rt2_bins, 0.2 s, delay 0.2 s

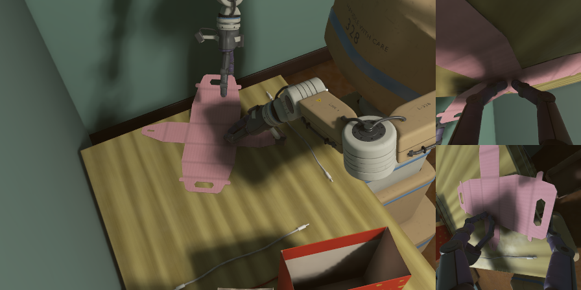R 401 -178 79, 27 42 -87, -47 -73 -50, 123, tips 0 -69 146, 0 70 146. L 448 -70 15, 52 -49 -70, 77 62 14, 6, tips 0 13 146, 0 -9 145. Base. Camera 740 626 960, -21 -57 -80, -90 43 -7

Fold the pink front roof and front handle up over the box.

0 139 145 142 128 128 128 12 128 128 128 128 128 128 128 128 128 128 128 128 213 128 128 128 128 126 128 128 128 128
